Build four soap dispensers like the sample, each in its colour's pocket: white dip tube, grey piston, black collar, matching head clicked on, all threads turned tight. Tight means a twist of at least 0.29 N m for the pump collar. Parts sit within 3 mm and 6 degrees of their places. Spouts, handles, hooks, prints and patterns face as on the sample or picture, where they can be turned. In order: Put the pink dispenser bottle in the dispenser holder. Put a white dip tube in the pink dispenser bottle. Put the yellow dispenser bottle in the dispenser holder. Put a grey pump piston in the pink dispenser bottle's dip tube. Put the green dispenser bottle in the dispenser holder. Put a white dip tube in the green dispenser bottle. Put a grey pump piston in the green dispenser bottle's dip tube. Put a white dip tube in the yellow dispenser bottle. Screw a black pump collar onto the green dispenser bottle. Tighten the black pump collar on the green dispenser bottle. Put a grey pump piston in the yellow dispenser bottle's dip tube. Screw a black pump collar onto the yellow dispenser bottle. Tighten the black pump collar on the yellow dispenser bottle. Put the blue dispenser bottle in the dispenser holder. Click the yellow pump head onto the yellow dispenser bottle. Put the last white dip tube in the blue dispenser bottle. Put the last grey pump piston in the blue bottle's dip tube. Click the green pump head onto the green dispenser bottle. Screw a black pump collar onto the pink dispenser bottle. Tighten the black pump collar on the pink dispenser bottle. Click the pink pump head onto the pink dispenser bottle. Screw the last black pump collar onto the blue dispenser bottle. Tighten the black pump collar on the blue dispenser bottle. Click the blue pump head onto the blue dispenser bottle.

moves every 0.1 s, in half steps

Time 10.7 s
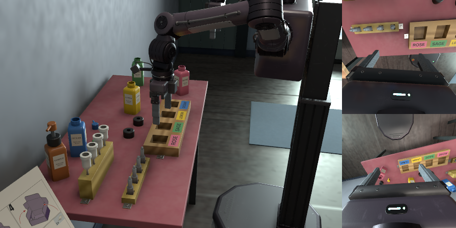C527 R544608631500600500471500404110e596526693 L492648530500600500529500596110e561557509

R503498501 L503498501
R503494501 L503492501
R504482503e496484497 L503480501e496484502
R504468503e496466497 L503466501e496466502
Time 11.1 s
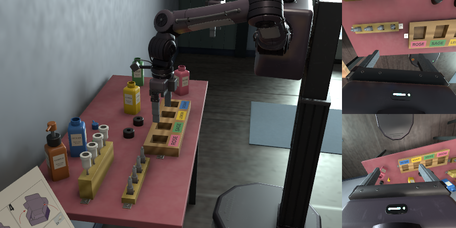C527 R544605631500600500471500404110e597524693 L492645530500600500529500596110e562555509

R503454501e498456496 L503452501e496456502
R504446503e502456495 L505446502e499454503
R503452501e500458496 L503452501e498458501
R503460501e496460497 L503458501e496460502
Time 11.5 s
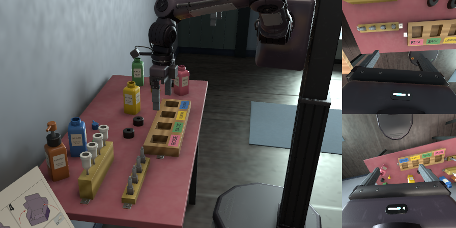C527 R544595631500600500471500404110e597515692 L493635530500600500529500596110e562545509

R503460501e496460497 L503458501e496460502
R503460501e496460497 L503460501e496460502
R504464503e495460498 L504464503e496462500
R505474502e491464500 L505472502e493468499
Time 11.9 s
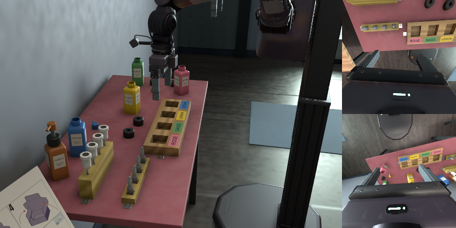C527 R544587631500600500471500404110e597506693 L492627530500600500529500596110e562537509

Re491480500 Le493482499
R503498501
hold
hold
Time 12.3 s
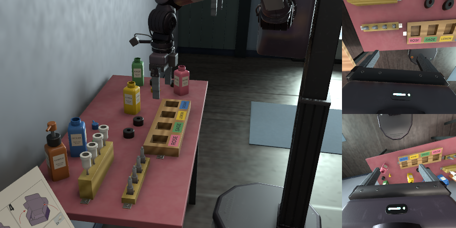C527 R544586631500600500471500404110e596503693 L492626530500600500529500596110e561534508

hold
B501501501
L503496501 B507505504
B517512512
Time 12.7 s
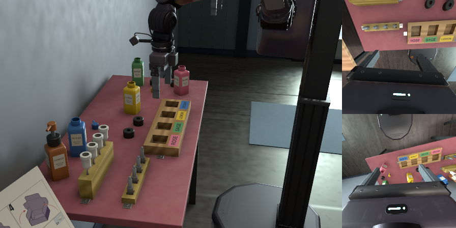C527 R543585630500600500472500404110e595503692 L492625528500600500528500596110e561534508

B528520520
B537527526
B542531528
B543531529
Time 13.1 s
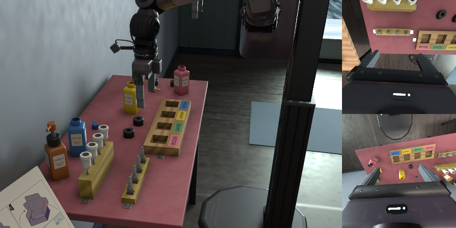C527 R524586619500600500478500402110e572503684 L481625514500600500522500598110e551534498

B539528527
B531523522
B521516515
B510507507
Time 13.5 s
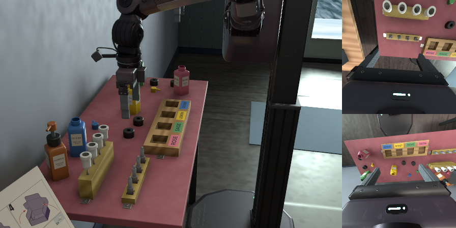C527 R507586605501600501485501401110e551503675 L471626498500600501515499599110e544534487

hold
hold
R502498504
hold
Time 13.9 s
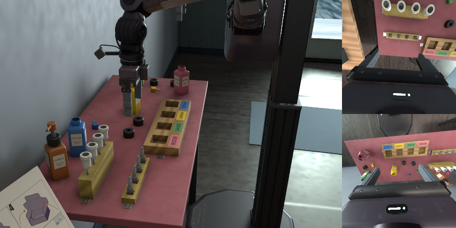C527 R508585607500600500485500401110e550503675 L472625499500600500515500599110e543534487

hold
hold
hold
hold
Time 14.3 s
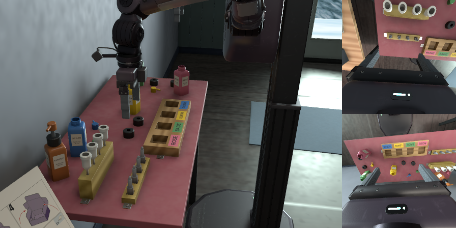C527 R507585605500600500485501401110e550503674 L471626497500600500515500599110e543534487

hold
R497508517500506500500
R485522534498516501500
R475536556498530501500
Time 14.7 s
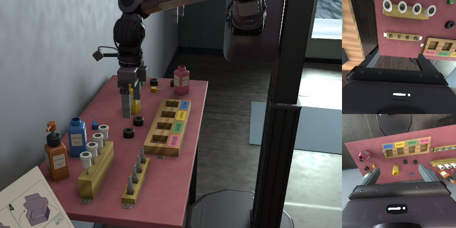C527 R505588609500600500480500402110e549504677 L472625498500600500515500599110e543534487

R469544576500542500500
R464552589500554500500
R462556595500566500470
R461558596500574500500e467542557
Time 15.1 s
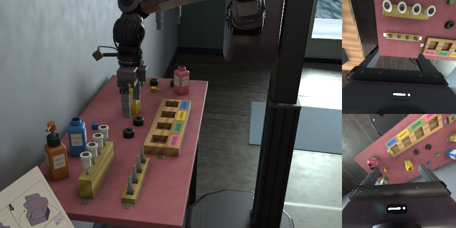C527 R496601630501600499437500423110e545510688 L471625498500600500515500599110e543534487

R461558596501580502500e465548558
R458558595501586502500
R459558596500590500500
R461558596500592500500
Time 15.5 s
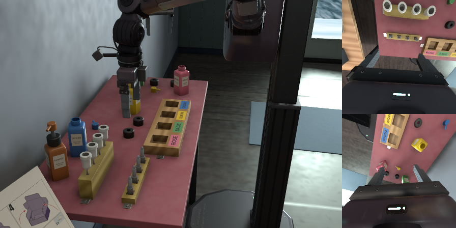C527 R486614651501600499402500479080e539520701 L471625498500600500515500599110e543534487

R461558596501594502500e479560550
R459558596503596501500e482562546
R459558596500594500500e486554535
R459556596501592502500
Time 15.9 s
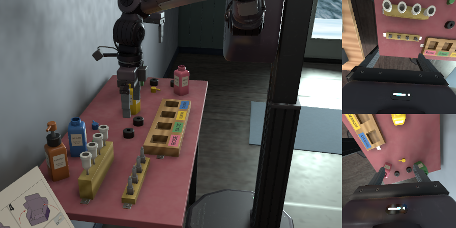C527 R476627672501600499413501549080e536533711 L471625498500600500515500599110e543534487

R458556595501588502500
R460558594501584502500e482560524
R460558594501580502500e483560521
R460558594500574500500
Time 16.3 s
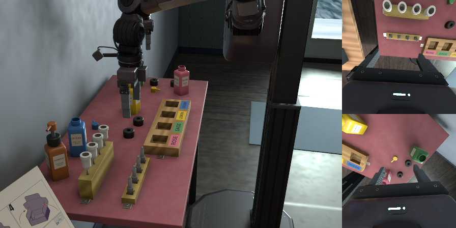C527 R467641693500600499460501591080e534545717 L471625498500600500515500599110e543534487

R459554592500566500500
R465548580501552502500e477550502
R471540566501538502500e480544500
R480528547501526502500
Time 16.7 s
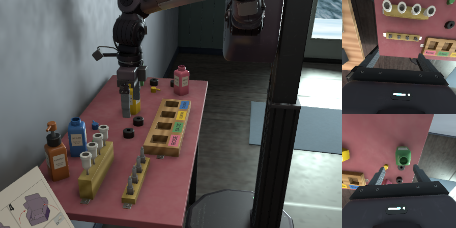C527 R459651709501600499496501600080e530555718 L471625498500600500515500599110e543534487

R487516528501516502500
R494508516501508502500
R498504510
hold
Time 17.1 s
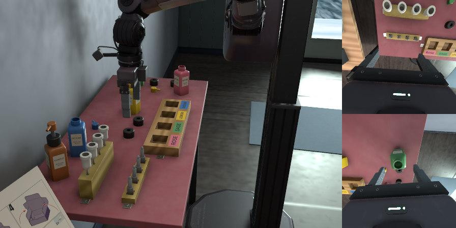C527 R458653713500600500501500600080e528557717 L471625498500600500515500599110e543534487

R501500502500500500500
hold
hold
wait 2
R504496500
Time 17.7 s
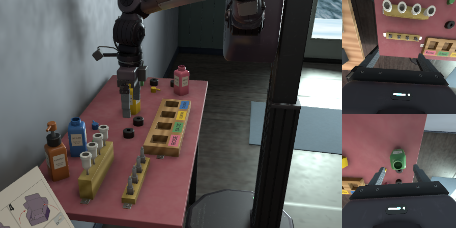C527 R458653713500600500501500600080e528557717 L471625498500600500515500599110e543534487

hold
hold
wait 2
L502500499501500502500
L500500500504500503500
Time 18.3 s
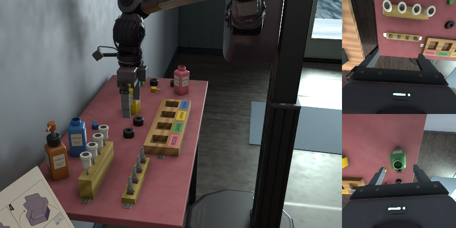C527 R458653713500600500501500600080e528557717 L471625498500600500515500599110e543535487

L497500499506498504500
L493500499507498506500
L490502498511498508500e506526484
L488502499513496509500e509534481
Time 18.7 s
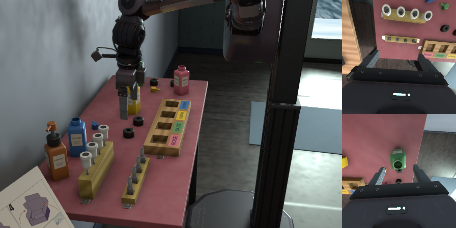C527 R458653713500600500501500600080e528557717 L469626497495600506514494599110e545538484

L485504500516496510500e509538481
L480506505517498512500e506542480
L477506508518500514500e506548480
L473508513520500515500e502554481
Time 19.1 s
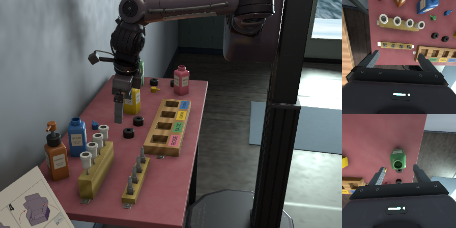C527 R458653713500600500501500600080e528557717 L465627498488598517513484598110e548547480

L468510517522500514500e498560481
L462510527523502516500e492564484
L457510535524504518500e489574485
L451508547524506518500e480576490
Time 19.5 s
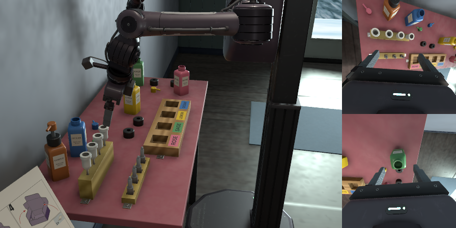C527 R458653713500600500501500600080e528557717 L455630503476590536517467593110e547561476

L446506558525510519500e466576498
L444504568522512518500e460578505
L441498581522514518500e450574512
L443498591521518517500e441566521
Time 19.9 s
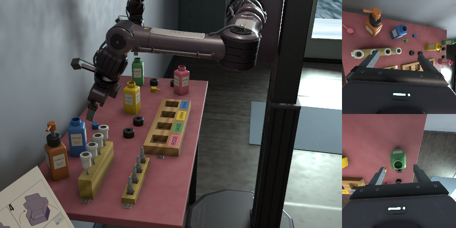C527 R458653713500600500501500600080e528557717 L442631518468578554531455584110e539576477

L447498600518522516500e431558528
L456500609515526513500e423542534
L466506613511532508500e419530544
L478508614505534506500e415518549
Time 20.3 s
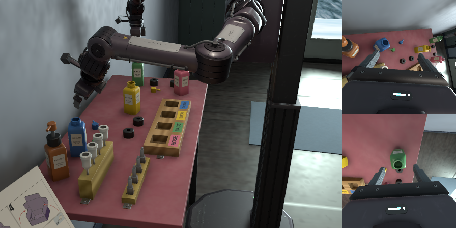C527 R458653713500600500501500600080e528557717 L432631538472569567548450572110e524586484

L488512612500538504500e416506557
R504498500 L495512604495540504500e419492562
L501508592490540507500e423478562
L501502579485538507500e429464566
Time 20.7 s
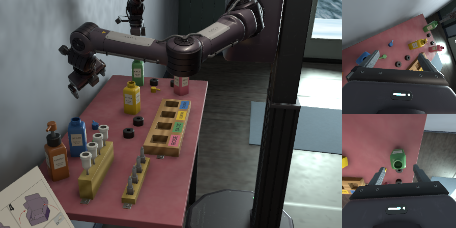C527 R458653713500600500501500600080e528557718 L428635564493570571571454552110e507584496

L501494564482538508500e431454570
L496486548476536511500e437446573
L493482532475534512500e446436574
L490480516473530513500e459432572
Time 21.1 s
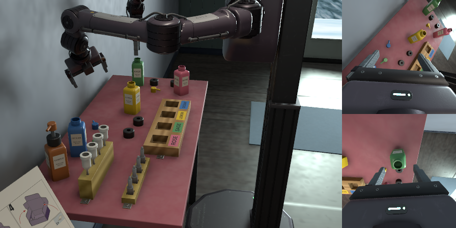C527 R458653713500600500501500600080e528557718 L427633575506581559587467536110e494572510

L488480497471526514500e470434567
L487480482471522514500e478442561
L486482471472520511500e483450559
L488486459473518508500e488456554
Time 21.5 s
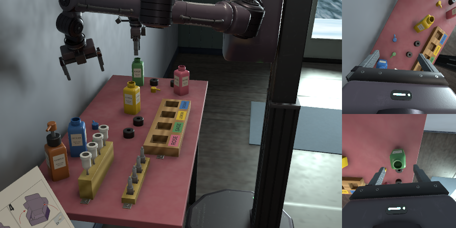C527 R458653713500600500501500600080e528557718 L423628572507592539595482525110e490559521

L487488453475514507500e492462548
L488488450475512507500e497466541
L492486449477510507500e497472537
L492484451478510506500e497478537
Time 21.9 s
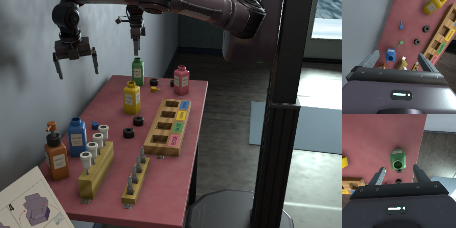C527 R458653713500600500501500600080e528557718 L420626563505597522598491519110e490551528

L491482453482508504500e500482533
L492482455485506505500e498484529
L494480459485504505500e497488528
L496482467486504504500e498490525
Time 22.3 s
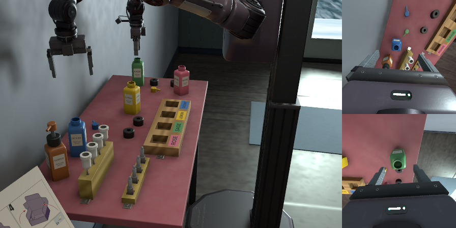C527 R458653713500600500501500600080e528557718 L417622552502600507599497514110e490546532

L498484472488504503500
L500486476492502502500
L500488482495502503500
L502494490
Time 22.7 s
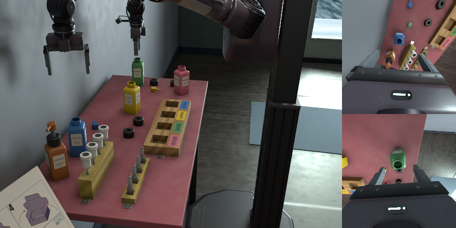C527 R458653713500600500501500600080e528557718 L416618547500600501599500512110e491543534

L504498494498500501500
hold
hold
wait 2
L506500499
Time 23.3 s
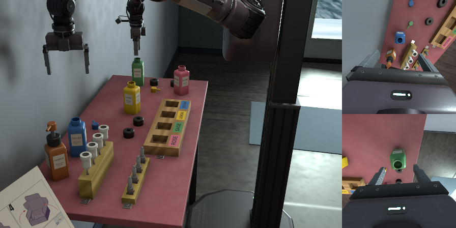C527 R458653713500600500501500600080e528557718 L416618547500600500599500512110e491543534

L510500498
hold
hold
hold
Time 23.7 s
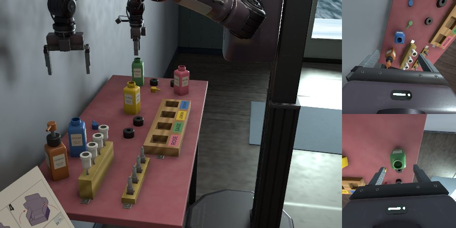C527 R458653713500600500501500600080e528557718 L416618546500600500599500512110e491543533

L504516500
L506536499500500500470
L505560497
L504578498
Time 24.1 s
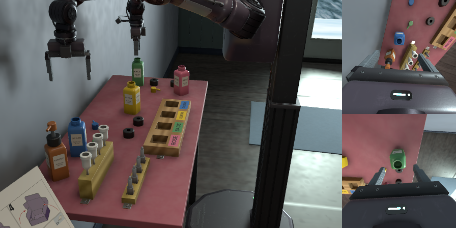C527 R458653713500600500501500600080e528557718 L416626547500600500599500512110e490546531

L504590498
L504592498
L504580500
L504562500
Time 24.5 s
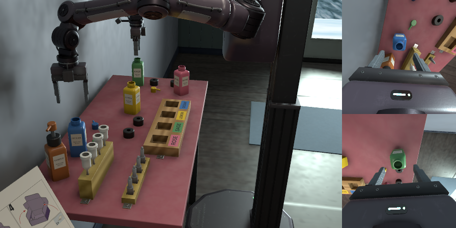C527 R458653713500600500501500600080e528557718 L416645547500600500599500512080e488556529

L504542500
L504526500
L504514498
L504508498
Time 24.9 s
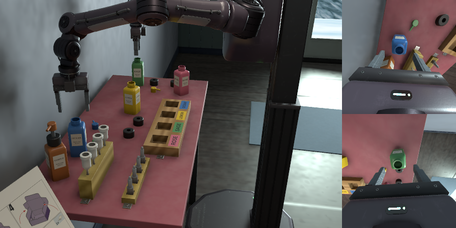C527 R458653713500600500501500600080e528557718 L417653547500600500599500512080e487560528

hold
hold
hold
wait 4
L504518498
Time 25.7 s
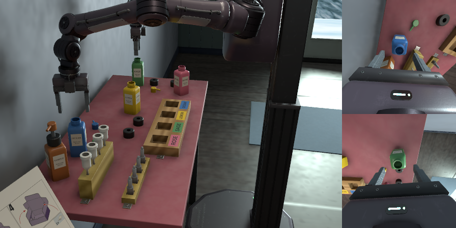C527 R458653713500600500501500600080e528557718 L416653547500600500599500512080e487560528

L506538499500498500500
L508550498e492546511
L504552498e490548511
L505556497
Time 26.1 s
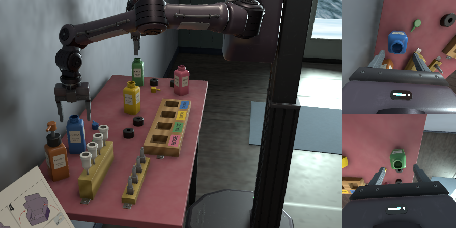C527 R458653713500600500501500600080e528557718 L417663547500600500599500513080e486568529

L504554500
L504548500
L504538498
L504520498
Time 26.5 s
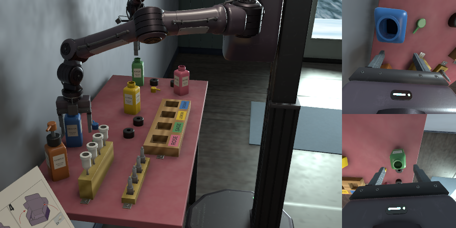C527 R458653713500600500501500600080e528556718 L417674547500600500599500512080e485574531

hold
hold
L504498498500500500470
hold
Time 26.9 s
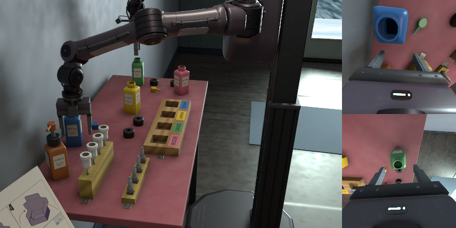C527 R458653713500600500501500600080e528556718 L417675547500600500599500512080e485575532

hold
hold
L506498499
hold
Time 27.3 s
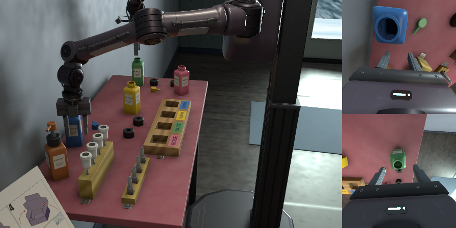C527 R458653713500600500501500600080e528556718 L417675547500600500599500512050e485575531

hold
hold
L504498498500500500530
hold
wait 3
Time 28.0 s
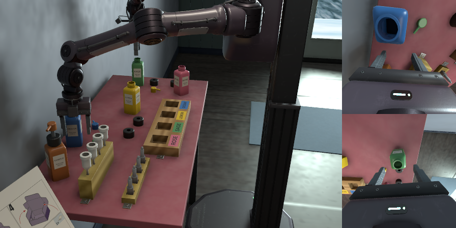C527 R458653713500600500501500600080e528556718 L417675547500600500599500512078e485575532

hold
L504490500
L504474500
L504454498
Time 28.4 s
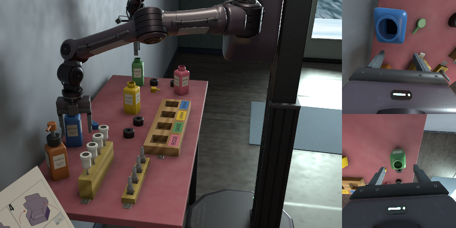C527 R458653713500600500501500600080e528556718 L417674547500600500599500512080e485573531

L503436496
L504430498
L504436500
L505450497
